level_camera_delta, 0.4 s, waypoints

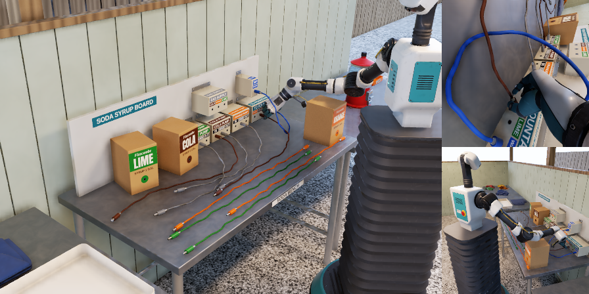R 254 994 2389, -40 76 51, -63 17 -76, 9, tips 15 30 124, 16 64 126, 6 43 73, -10 41 66, -22 39 59. Base. Camera 1053, 0 44 90, 100 -1 0

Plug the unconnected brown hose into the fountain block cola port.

R500500501500500500491t499505500i500493500m500500501r500499500l500500500
